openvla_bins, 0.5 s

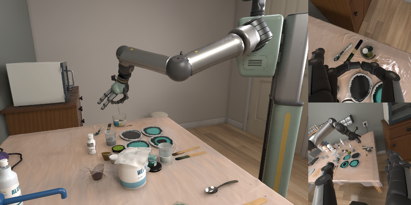R 145 -221 1238, -76 44 -48, -47 13 87, 126, tips 0 -75 145, 23 74 147, 0 74 147, -23 74 147. L -211 6 1024, -32 79 53, 78 -9 62, 0, tips 0 11 129, 23 -88 140, 0 -5 130, -23 -87 141. Camera 398, -1 -97 -24

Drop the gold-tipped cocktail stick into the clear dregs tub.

128 128 128 128 128 128 255 128 128 128 128 128 128 128 128 128 128 128 128 128 141 184 142 130 124 0 128 128 128 128 128 128 128 128 128 128 128 128
